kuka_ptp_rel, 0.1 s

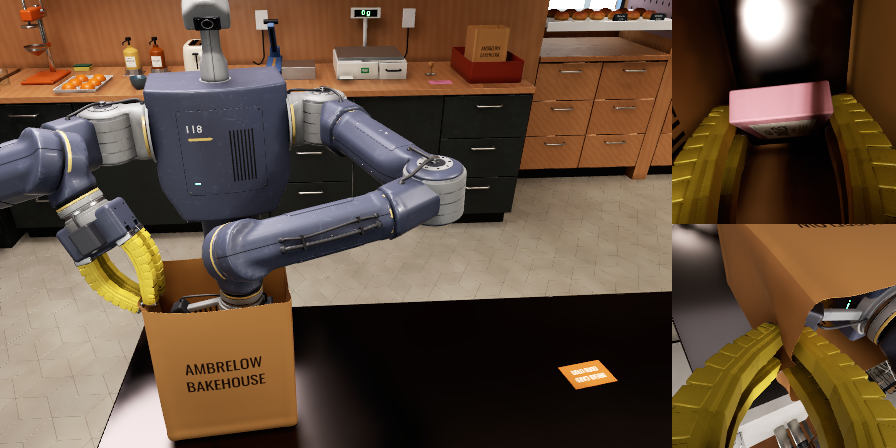R joints 89 48 -69 122 -119 93 -122, 545 -138 1181, 31 42 -85, 10 88 47, 0. L joints 90 16 -93 98 -121 101 -44, 559 -15 1020, 0 -5 -100, -100 7 0, 70. Camera 1206 -18 1662, -84 21 -49, 24 97 0

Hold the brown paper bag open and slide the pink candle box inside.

R: GRIP(0.4)
L: GRIP(82.5)
